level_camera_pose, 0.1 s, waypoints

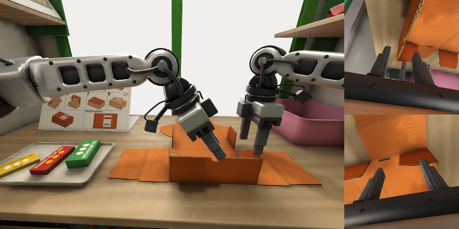R 217 205 324, 0 100 -2, -4 -2 -100, 66. L 100 179 263, 59 81 -1, 3 -1 100, 40. Base. Head 6 21. Camera 291, 0 36 93, 100 0 0
R554551331500600498496498400066 L525545316559581499503499600040 B500500500 E500500

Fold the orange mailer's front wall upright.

R554554332500600500496500400064 L525545316558581499503500600040 E499501
